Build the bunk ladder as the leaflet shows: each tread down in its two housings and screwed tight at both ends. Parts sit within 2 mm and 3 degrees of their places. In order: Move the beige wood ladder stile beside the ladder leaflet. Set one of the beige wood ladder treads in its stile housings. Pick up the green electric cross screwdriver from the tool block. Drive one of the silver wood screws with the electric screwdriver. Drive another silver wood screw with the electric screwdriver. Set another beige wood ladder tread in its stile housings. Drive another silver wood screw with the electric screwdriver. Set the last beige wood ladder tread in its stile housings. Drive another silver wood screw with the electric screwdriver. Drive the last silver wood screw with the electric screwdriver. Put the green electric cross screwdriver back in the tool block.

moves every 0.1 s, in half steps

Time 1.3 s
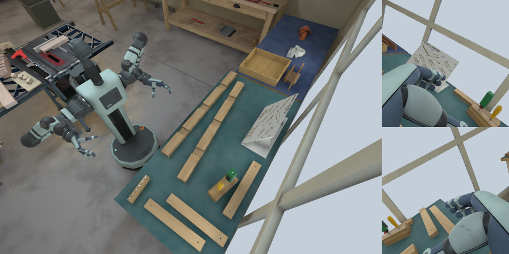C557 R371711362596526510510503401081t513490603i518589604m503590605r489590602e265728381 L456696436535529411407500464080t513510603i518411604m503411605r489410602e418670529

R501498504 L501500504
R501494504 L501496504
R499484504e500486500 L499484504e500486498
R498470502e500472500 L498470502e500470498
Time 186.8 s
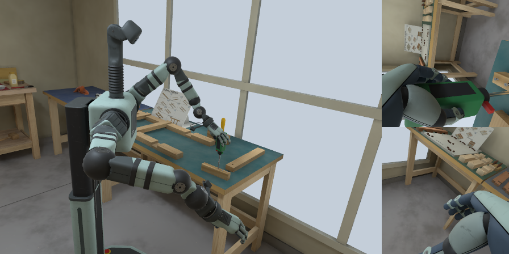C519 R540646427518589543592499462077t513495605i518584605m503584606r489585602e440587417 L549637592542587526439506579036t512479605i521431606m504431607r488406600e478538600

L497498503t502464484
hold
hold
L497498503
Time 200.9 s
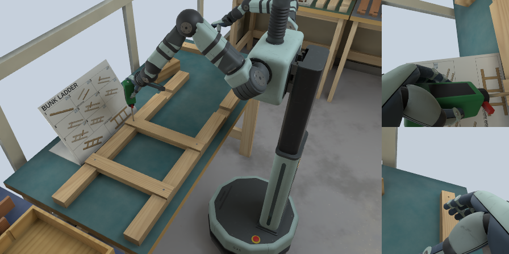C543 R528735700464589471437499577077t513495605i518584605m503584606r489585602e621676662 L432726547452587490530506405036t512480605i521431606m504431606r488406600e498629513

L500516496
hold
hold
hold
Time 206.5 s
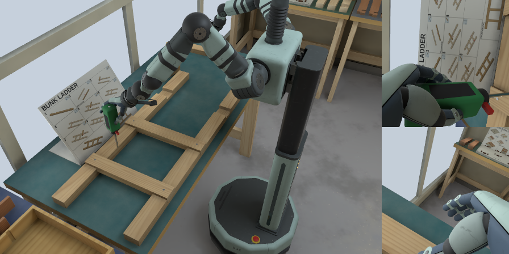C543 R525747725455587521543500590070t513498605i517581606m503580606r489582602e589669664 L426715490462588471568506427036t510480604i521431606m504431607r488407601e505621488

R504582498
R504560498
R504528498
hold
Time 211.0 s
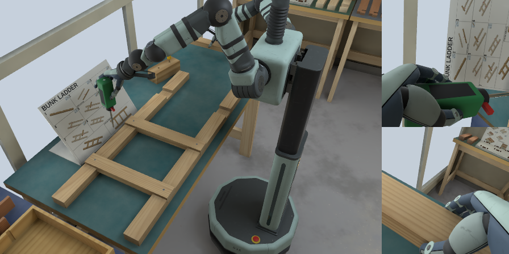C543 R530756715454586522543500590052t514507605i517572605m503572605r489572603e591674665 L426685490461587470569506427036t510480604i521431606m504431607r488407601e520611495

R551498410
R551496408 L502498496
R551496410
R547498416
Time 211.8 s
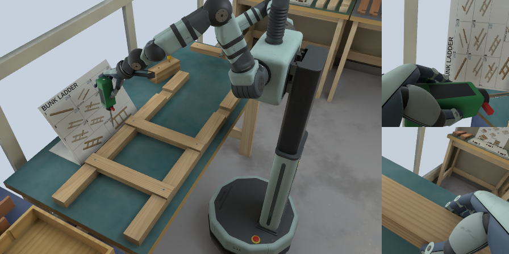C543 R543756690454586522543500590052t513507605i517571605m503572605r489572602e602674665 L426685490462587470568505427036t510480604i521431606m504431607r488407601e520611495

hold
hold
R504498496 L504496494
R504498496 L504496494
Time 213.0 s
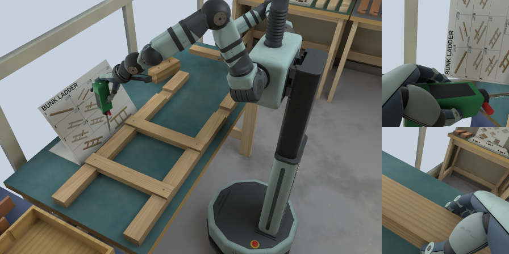C543 R541757681454586522543500590052t513507605i517571605m503572605r489572602e599674658 L423685481462587470568505427036t510480604i521431606m504431607r488407601e518611487

B492545500
B491551500
B491556500
B490562499
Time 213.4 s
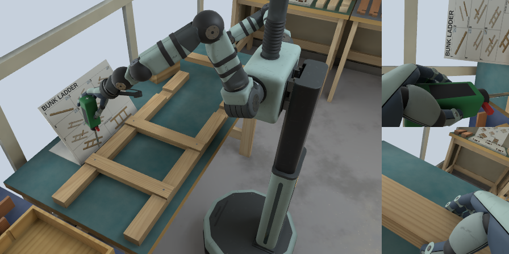C543 R535757659454586522543500590052t513507605i517571605m503572605r489572602e593674638 L417684460461587470568506427036t510480604i521431606m504431607r488407601e512611467

B489564499
B488568500
B488570500
B489570500
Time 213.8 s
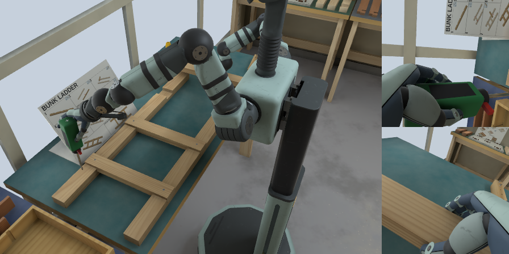C543 R527757635454586522543500590052t513507605i517571605m503572605r489572602e585674610 L409685435462587470568505427036t510480604i521431606m504431607r488407601e504611440

B489569500
B489567500
B489564499
B490560500
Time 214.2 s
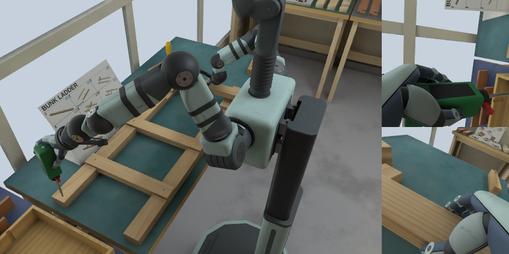C543 R518757604454586522544500590052t513507605i517571605m503572605r489572602e577674583 L399685405462588471568506427036t510480604i521431606m504431607r488407601e495611413

B491555500
B491550500
Rt500535492r499495500 B492543499
B494535500
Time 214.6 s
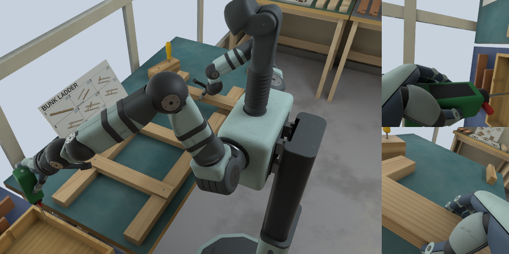C543 R512756584454586523544499590052t512507605i517571605m503572605r489572602e570674562 L393685385462588471568506427036t510480604i521431606m504431607r488407601e489611392

B496527500
B497518500
B498510500
hold
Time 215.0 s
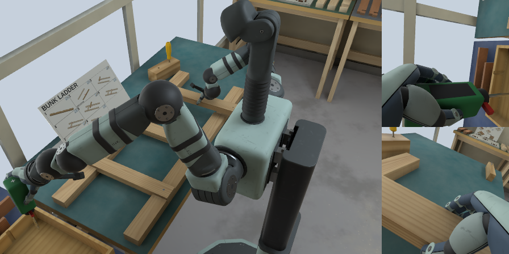C543 R510757578455586522544500590052t512507605i517571605m503572605r488572602e568674554 L391685378462588471568506427036t510480604i521431606m504431607r488407601e486611384

hold
hold
hold
hold
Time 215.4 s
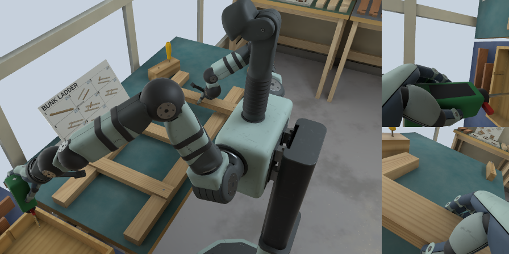C543 R510757579454586522544500590052t512507605i517571605m503572605r488572602e568674554 L392685379461587470568505427036t510480604i521431606m504431607r488407601e486611384

hold
hold
hold
hold
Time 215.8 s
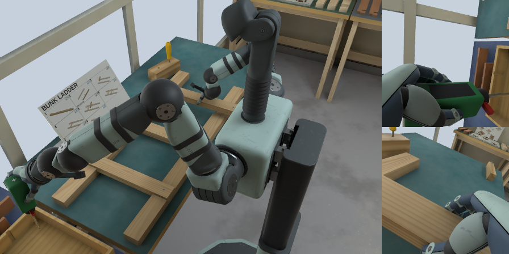C543 R510757579454586522544500590052t512507605i517571605m503572605r488572602e568674554 L392685379462587471568506427036t510480604i521431606m504431607r488407601e486611384

R476498528492502504500
R452500556486506506500
R446512560490504504500
R460526544
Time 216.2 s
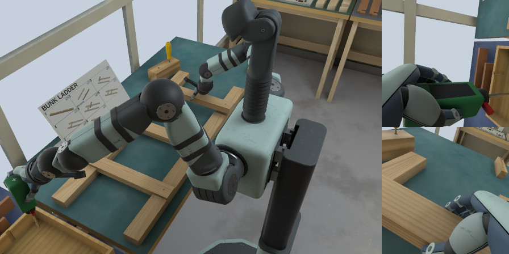C543 R501759588453586518546507589052t511507605i517571605m503572605r488572602e563673554 L392685379462587471568505427036t510480604i521431606m504431607r488407601e486611384

R480520524
R496504506500500502500t503534492m501489499
hold
hold
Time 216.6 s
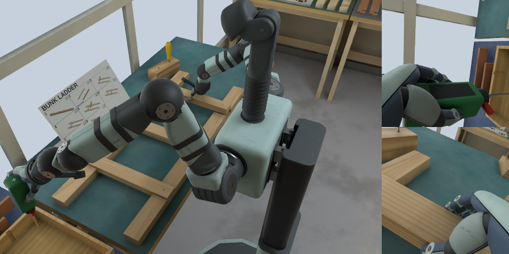C543 R499761591452586517546508589052t512507605i517571605m503572606r488572602e560674554 L392685379461587471568506427036t510480604i521431606m504431607r488407601e486611384

hold
hold
R500498500
R500496500
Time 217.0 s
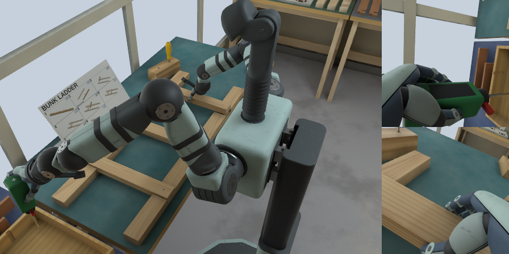C543 R499762591452586517546508589052t512507605i517571605m503572606r488572602e560674554 L391685379462587471568505427036t510480604i521431606m504431607r488407601e486611384

hold
hold
R502502494500500498500
R502506494
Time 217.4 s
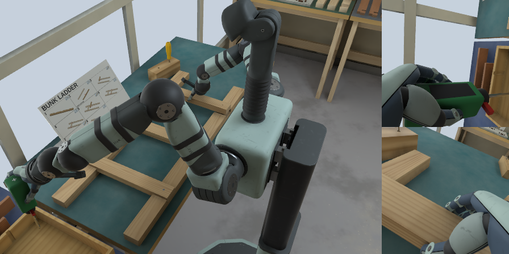C543 R499762590453587517546507589052t512507605i517571605m503572606r488572602e559674554 L392685379461587471568506427036t510480604i521431606m504431607r488407601e486611384

R504506496498498498500
R504504500
R504502502
R504500502502500500500
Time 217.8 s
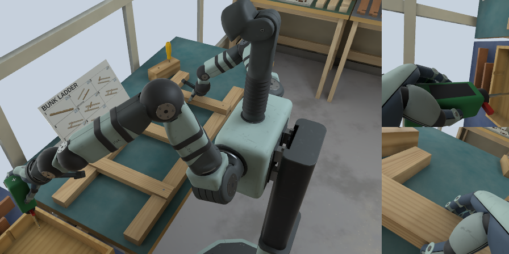C543 R499764591453587516545508589052t512507605i517571605m503572606r488572602e559675554 L392685379462587471568505427036t510480604i521431606m504431607r488407601e486611384

R504502498504500500500
R502506496506500498500
R502510496508500496500
R500510496510500494500
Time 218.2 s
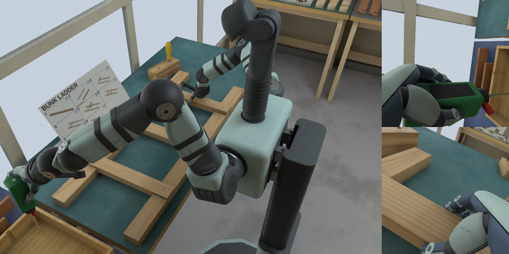C543 R499766591455587520545503589052t512507605i517571605m503572606r488572602e556676554 L392685379462587471568505427036t510480604i521431606m504431607r488407601e486611384

hold
hold
R504496498
hold
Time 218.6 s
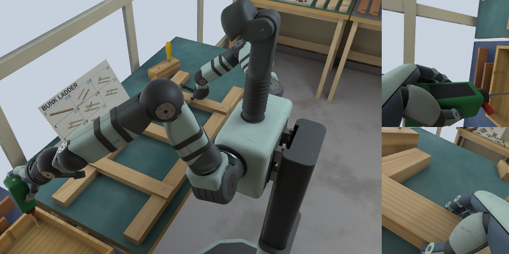C543 R499767591456587522545500589052t512507605i517571605m503572606r488572602e554676553 L392685379462587471568505427036t510480604i521431606m504431607r488407601e486611384

hold
R502498498
R502500498
R502500496
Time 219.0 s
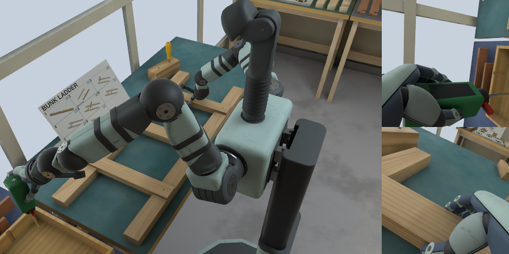C543 R499767591456587522545500589052t512507605i517571605m503572606r488572602e554677553 L392685379462587471568505427036t510480604i521431606m504431607r488407601e486611384

R504500496
R504500498500500502500
R504500498
hold
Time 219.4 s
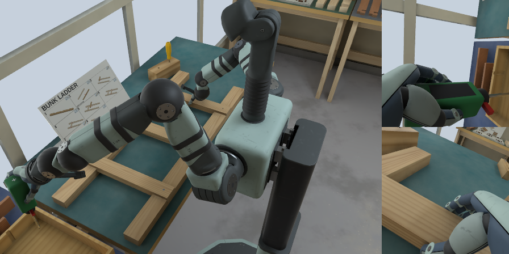C543 R499768590456587522545501589052t512507605i517571605m503572606r488572602e554677553 L392685379462587471568505427036t510480604i521431606m504431607r488407601e486611384

R502498498
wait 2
R502500498t501518498i500490499m500494499r501497500
Rt500499500i500499500m500499500r500499500
Ri500501500m500501500r500501500
R500498498500500500500i500501500
Rt500501500i500501500m500501500r500502500
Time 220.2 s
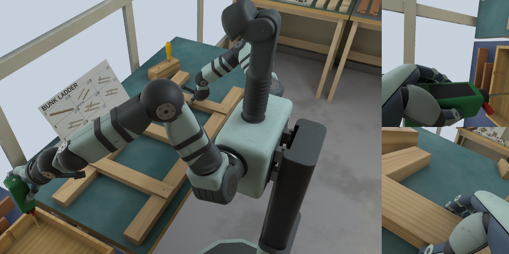C543 R499768590456587522545500589056t512504605i517573605m503573606r489573602e554677553 L392685379461587471568506427036t510480604i521431606m504431607r488407601e486611384

R502498498t500500499i500501500m500501500
Rt500496500i500505500m500505500r500505500
Rt500492500i500509500m500509500r500508500
Rt500491500i500510500m500510499r501510500
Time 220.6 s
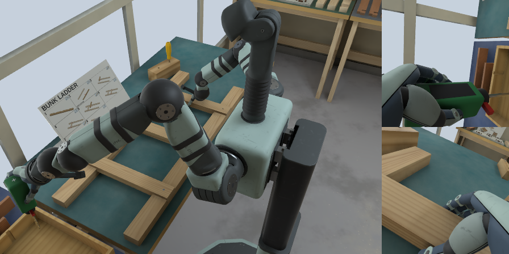C543 R499768590456587522545501589069t512499604i517580605m503580606r489580603e554677553 L392685379462587471568506427036t510480604i521431606m504431607r488407601e486611384

Rt500493500i500507500m500508499r501509500
Rt500497500m500503500r501504500
Ri501500500
Rr500499500
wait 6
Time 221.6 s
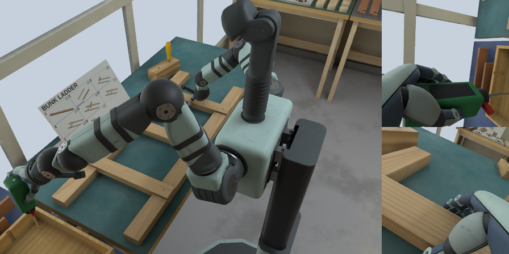C543 R499768590456587522545501589078t512494604i518584605m503584606r490585603e554677553 L392685379462587471568506427036t510480604i521431606m504431607r488407601e486611384

R504462498
R504426498
R502410498500492500500
R502414498500484500500
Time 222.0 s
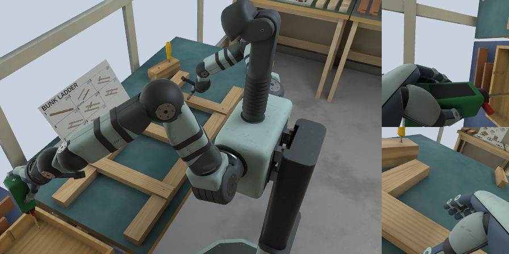C543 R499754590455587520542501591078t512494604i518584605m503584606r490585603e560672554 L391685379462588471568506427036t510480604i521431606m504431607r488407601e486611384

R500418498500474500500e574484499
R500420500500468498500e580500497
R498422500500464498500
R498424500500462500500
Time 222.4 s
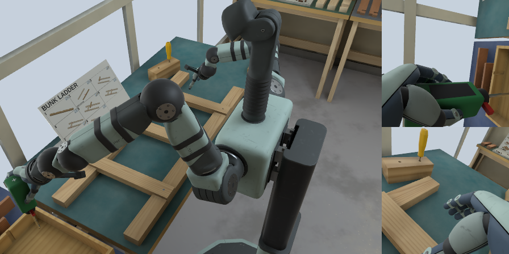C543 R499738590452587509520500598078t512494604i518584605m503584606r490585603e577671553 L392685379462587471568506427036t510480604i521431606m504431607r488407601e486611384

R498426498500462500500
R498434498500464500500
R498444498502464500500
R498452498502462498500
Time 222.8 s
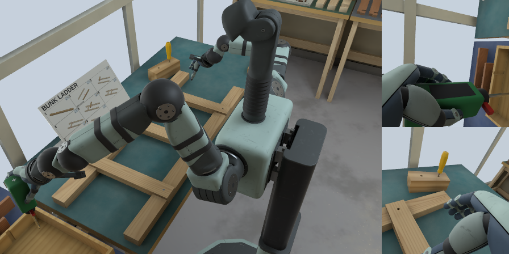C543 R498725589452587497493499600078t512494604i518584605m503584606r490585603e588676550 L392685379462587471568506427036t510480604i521431606m504431607r488407601e486611384

R498462498500462498500
R498470498500464498500
R498480498500464500500
R498488498500464500500
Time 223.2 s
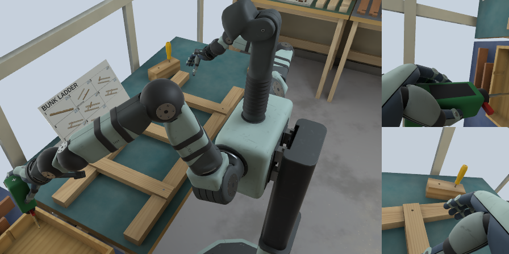C543 R498720589455588486469499595078t512494604i518584605m503584606r490585603e591678549 L392685379462587471568506427036t510480604i521431606m504431607r488407601e486611384

R498494498500464500500
R498498498500464500500
R496498498500464500500
R496498498502466498500
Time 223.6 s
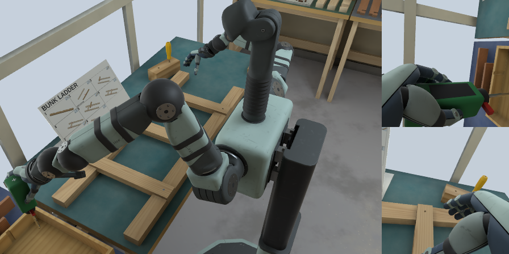C543 R497719589461588474443499582078t512494604i518584605m503584606r490585603e591677549 L392685379462587471568506427036t510480604i521431606m504431607r488407601e486611384

R498498498502478500500
R502498496500492500500
hold
hold
